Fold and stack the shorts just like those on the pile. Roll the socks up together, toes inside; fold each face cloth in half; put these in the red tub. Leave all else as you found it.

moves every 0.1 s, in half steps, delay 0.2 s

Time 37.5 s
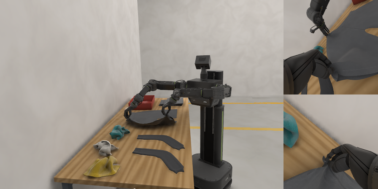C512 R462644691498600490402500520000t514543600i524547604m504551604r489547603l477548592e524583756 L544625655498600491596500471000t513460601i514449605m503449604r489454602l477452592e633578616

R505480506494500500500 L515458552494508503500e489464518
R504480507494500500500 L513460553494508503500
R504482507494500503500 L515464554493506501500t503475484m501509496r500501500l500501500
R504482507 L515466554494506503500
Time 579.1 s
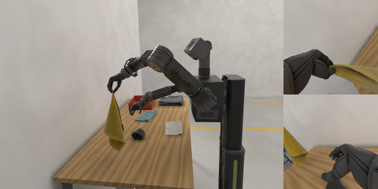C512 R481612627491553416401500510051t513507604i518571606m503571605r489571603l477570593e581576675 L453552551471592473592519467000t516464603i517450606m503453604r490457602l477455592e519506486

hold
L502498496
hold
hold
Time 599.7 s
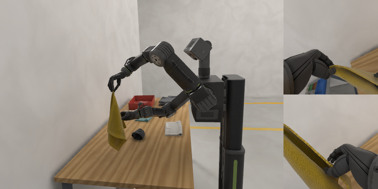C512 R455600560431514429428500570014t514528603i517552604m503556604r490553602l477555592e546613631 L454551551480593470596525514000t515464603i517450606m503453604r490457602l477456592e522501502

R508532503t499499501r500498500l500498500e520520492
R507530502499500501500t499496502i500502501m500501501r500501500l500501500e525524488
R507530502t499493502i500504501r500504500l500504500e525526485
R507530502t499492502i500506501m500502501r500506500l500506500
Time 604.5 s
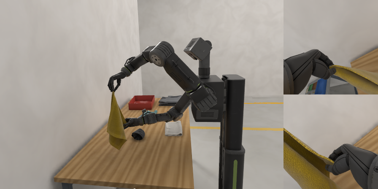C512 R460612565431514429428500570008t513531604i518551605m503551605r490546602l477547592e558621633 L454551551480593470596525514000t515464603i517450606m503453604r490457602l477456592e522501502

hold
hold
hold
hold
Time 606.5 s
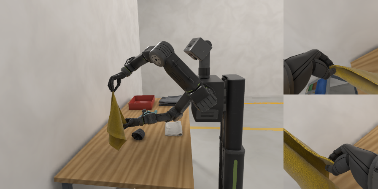C512 R460612565431514429428500570009t512530604i518551605m503551605r490546602l477547592e558621633 L454551551480593470596525514000t515464603i517450606m503453604r490457602l477456592e522501502

hold
hold
hold
hold
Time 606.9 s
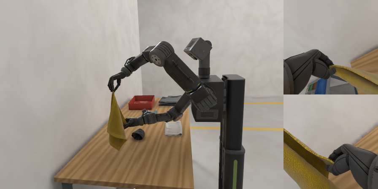C512 R460612565431514429428500570009t512530604i518551605m503551605r490546602l477547592e558621633 L454551551480593470596525514000t515464603i517450606m503453604r490457602l477456592e522501502

R503498500
R508494506t500499501i500501500r500501500l500501500
R514490512501500499500t500497501i500502500m500501500r500504500l500504500
R518488516t500495501i500503500m500503500r500508500l501506500
R519486518i500503500r500508500l500508500
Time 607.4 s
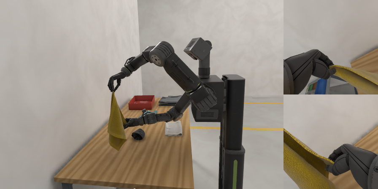C512 R461612566431514429428500570009t512529604i518551605m503551605r490546602l477548592e559620633 L454551551480593470596525514000t515464603i517450606m503453604r490457602l477456592e522501502

R515490513t500497500
hold
hold
R503498500
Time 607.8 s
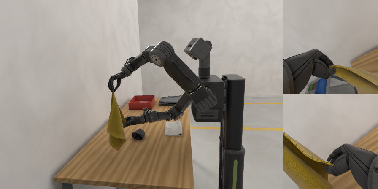C512 R463610568431514429428500570017t512525605i518554605m503554605r490554602l477556592e560620636 L454551551480593470596525514000t515464603i517450606m503453604r490457602l477456592e522501502

hold
hold
hold
hold
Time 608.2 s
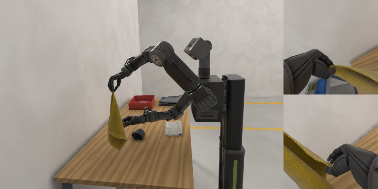C512 R463610568431514429428500570017t512525605i518554605m503554605r490555602l477556592e560620636 L454551551480593470596525514000t515464603i517450606m503453604r490457602l477456592e522501502

hold
hold
hold
hold
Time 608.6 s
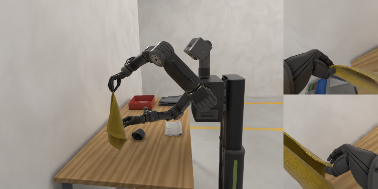C512 R463610568431514429428500570017t512525605i518554605m503554605r490555602l477556592e560620636 L454551551480593470596525514000t515464603i517450606m503453604r490457602l477456592e522501502

hold
hold
hold
hold
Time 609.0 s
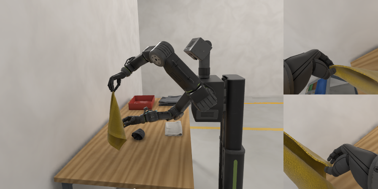C512 R463610568431514429428500570017t512525605i518554605m503554605r490555602l477556592e560620636 L454551551480593470596525514000t515464603i517450606m503453604r490457602l477456592e522501502

hold
hold
hold
hold
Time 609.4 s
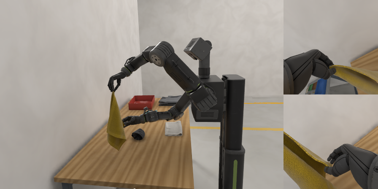C512 R463610568431514429428500570017t512525605i518554605m503554605r490555602l477556592e560620636 L454551551480593470596525514000t515464603i517450606m503453604r490457602l477456592e522501502

hold
hold
hold
hold
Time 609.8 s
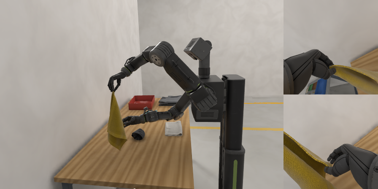C512 R463610568431514429428500570017t512525605i518554605m503554605r490555602l477556592e560620636 L454551551480593470596525514000t515464603i517450606m503453604r490457602l477456592e522501502

hold
hold
hold
hold
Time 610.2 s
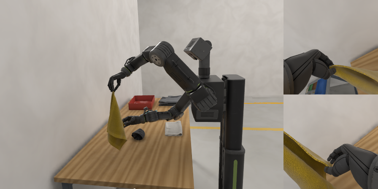C512 R463610568431514429428500570017t512525605i518554605m503554605r490555602l477556592e560620636 L454551551480593470596525514000t515464603i517450606m503453604r490457602l477456592e522501502

hold
hold
hold
hold
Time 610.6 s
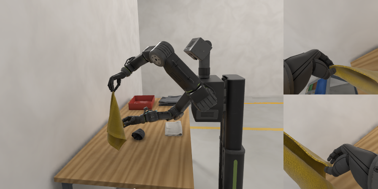C512 R463610568431514429428500570017t512525605i518554605m503554605r490555602l477556592e560620636 L454551551480593470596525514000t515464603i517450606m503453604r490457602l477456592e522501502

hold
hold
hold
hold
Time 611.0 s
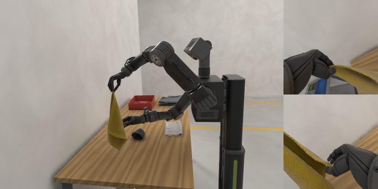C512 R463610568431514429428500570017t512525605i518554605m503554605r490555602l477556592e560620636 L454551551480593470596525514000t515464603i517450606m503453604r490457602l477456592e522501502

hold
hold
hold
hold
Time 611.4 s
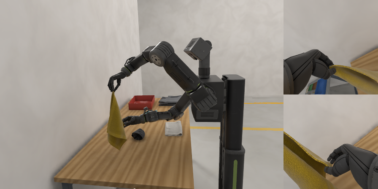C512 R463610568431514429428500570017t512525605i518554605m503554605r490555602l477556592e560620636 L454551551480593470596525514000t515464603i517450606m503453604r490457602l477456592e522501502

hold
hold
hold
hold
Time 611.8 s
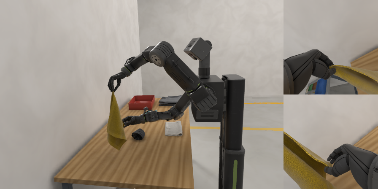C512 R463610568431514429428500570017t512525605i518554605m503554605r490555602l477556592e560620636 L454551551480593470596525514000t515464603i517450606m503453604r490457602l477456592e522501502

hold
hold
hold
hold
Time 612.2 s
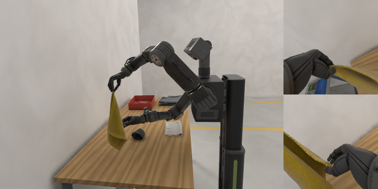C512 R463610568431514429428500570017t512525605i518554605m503554605r490555602l477556592e560620636 L454551551480593470596525514000t515464603i517450606m503453604r490457602l477456592e522501502

hold
hold
hold
hold
hold
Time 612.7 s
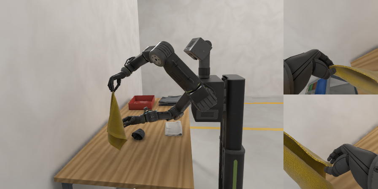C512 R463610568431514429428500570017t512525605i518554605m503554605r490555602l477556592e560620636 L454551551480593470596525514000t515464603i517450606m503453604r490457602l477456592e522501502

hold
hold
hold
hold
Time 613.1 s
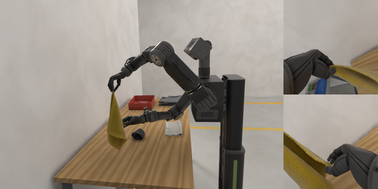C512 R463610568431514429428500570017t512525605i518554605m503554605r490555602l477556592e560620636 L454551551480593470596525514000t515464603i517450606m503453604r490457602l477456592e522501502

hold
R499496496t500499500m500501500
R493496493i500501500r500501500l500501500
R489494491
R488494490t500499500m500501500
R486494488
R488494490
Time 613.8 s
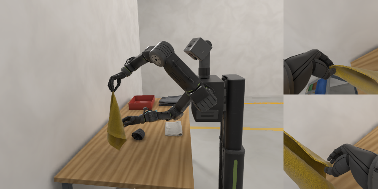C512 R462609568431514429428500570019t512524605i518555605m503555605r490556602l477557592e559620635 L454551551480593470596525514000t515464603i517450606m503453604r490457602l477456592e522501502

hold
R496496496499500501500
hold
Rt500503500i500498500m500497500r500497500l500497500
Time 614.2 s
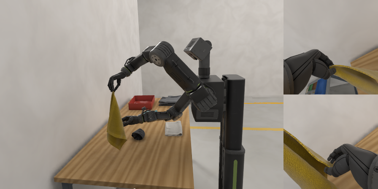C512 R460609566431515429428500570020t512523605i518555605m503556605r490556602l477557592e557619634 L454551551480593470596525514000t515464603i517450606m503453604r490457602l477456592e522501502

Rt500506500i500496500m500495500r500495500l500494500
Ri500496500m500495500r500495500
Rt500505500i500495500m500495500r500495500l500494500
Rt500505500i500495500m500495500r500495500l500494500
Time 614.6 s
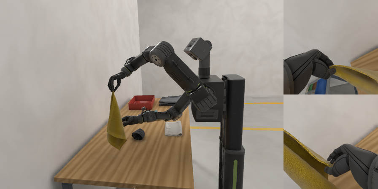C512 R460609566431514429428500570013t512527605i518553605m503552605r489552602l476553592e557620633 L454551551480593470596525514000t515464603i517450606m503453604r490457602l477456592e522501502

Rt500505500i500495500m500495500r500495500l500494500
Rt500505500i500495500m500494500r500495500l501494500
Rt500505500i500495500m500494500r500495500l501494500
Rt500507500i500494500m500494500r500495500l501494500
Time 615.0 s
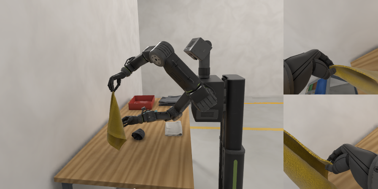C512 R460609566431514429428500570003t512532605i518548606m503547606r489547602l476546592e557620633 L454551551480593470596525514000t515464603i517450606m503453604r490457602l477456592e522501502

Rt500508499i500493499m500493499r500494500
Rt501505499i500492498
Rt501512497i499493498
Rt502519495i499491497m501492497
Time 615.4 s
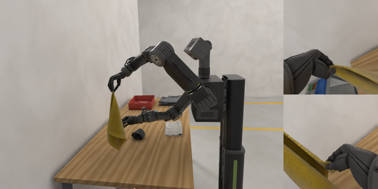C512 R460609566431514429428500570000t512531606i518545606m502543607r489540603l477540592e557620633 L454551551480593470596525514000t515464603i517450606m503453604r490457602l477456592e522501502

Rt503525492i498489496m502491496
Rt503526491i498488495
Rm502491495
hold
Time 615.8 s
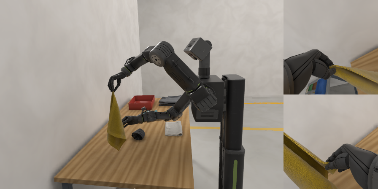C512 R460609566431514429428500570000t511532606i518544606m503543608r489539602l477540592e557620633 L454551551480593470596525514000t515464603i517450606m503453604r490457602l477456592e522501502

hold
hold
hold
hold
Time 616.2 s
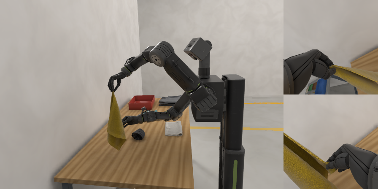C512 R460609566431514429428500570000t511533606i516545606m503543608r489539602l477540592e557620633 L454551551480593470596525514000t515464603i517450606m503453604r490457602l477456592e522501502

R503496503503498497500 L502498496503502500500
R501494507507496496500 L500500492
R499492514510492493500 L496502484506506500500
R499488520515490489500 L495504480508508500500
R499484525518486487500 L493506474511512500500e500502456
R497480530523484484500 L493508471513516499500
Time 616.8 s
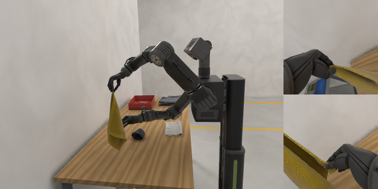C512 R460608567433518428426499568000t511533606i516545606m503543608r489539602l477540592e556616637 L453552550480594472596525513000t515464603i517450606m503453604r490457602l477456592e522501499

R499478531525482483500e469422564 L491508470513516499500
R497474532525482483500 L491510470513518499500
R497474530526482484500 L493514471516518499500
R496474531526482484500 L493514471516518499500e487524433
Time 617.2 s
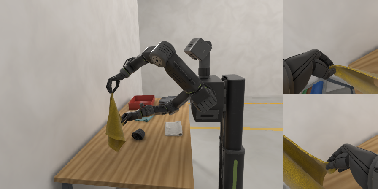C512 R459606572441532425421498561000t511533606i516545606m503543608r489539602l477540592e552606647 L452553546478595480597524507000t516464603i517450606m503453604r490457602l477456592e522502491

R496472528527480486500 L493516471514518498500e484532433
R496472528529480487500 L491516473514518498500e482538433
R495470527530480489500 L491518473514518498500e481540436
R495468527530482489500 L491518476514516498500e483544437
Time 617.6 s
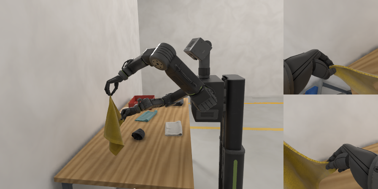C512 R459603577452547426415497553000t511533606i516545606m503543608r489539602l477540592e548594654 L450556542477597489597523499000t516464603i517450606m503453604r490457602l477456592e520505480

R495468524530482489500 L493520474514516498500e484546438
R496468522530480489500 L492520477514518498500e485546443
R495466521530480491500 L492520477514518498500e489544447
R496466520529480493500 L491522478513518496500
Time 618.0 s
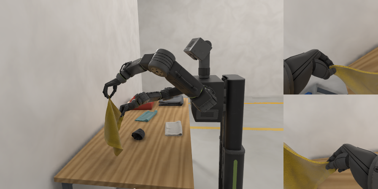C512 R458599581463561430410494543000t511533606i516545606m503543608r489539602l477540592e546583657 L448559539478598499597522492000t516464603i517450606m503453604r490457602l477456592e518512470

R496466520530480494500 L492522480513518496500
R496464520530480497500 L491524481514518495500
R496464517530480497500 L492524483514518495500
R495464515530480497500 L494526484514518495500
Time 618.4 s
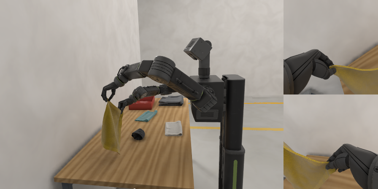C512 R457594584473573438406492532000t511533606i516545606m503543608r489539602l477540592e544573658 L447562536480598508597521484000t516464603i517450606m503453604r490457602l477456592e518518463

R495464513533482497500 L494526484512518495500
R494462511533482497500 L493528487512516495500
R494460508534486499500 L492528488514514495500
R494458508534488501500 L493530490514510495500
